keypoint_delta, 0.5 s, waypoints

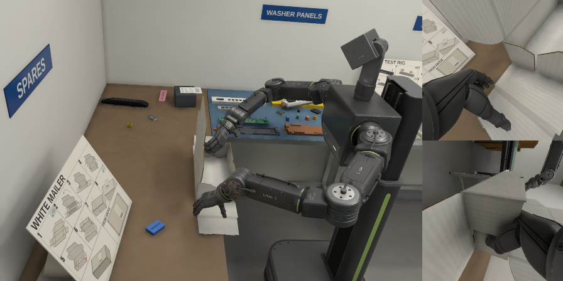R 53 867 1380, -80 60 -7, 9 0 -100, 0, tips 14 35 102, 18 46 103, 7 45 102, -10 64 102, -23 65 91. L 72 868 990, 10 99 11, 95 -6 -29, 78, tips 12 7 104, 19 -83 106, 3 -84 106, -11 -86 102, -23 -84 88. Base. Camera 1709, 4 51 86, 100 -8 0

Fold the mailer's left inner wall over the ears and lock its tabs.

R499508501500498501500498501t507519490i499495498m498489493r500500500l500500500 L546509441440523503462465559t500500500i499499500m500499500l500499499 B500500500
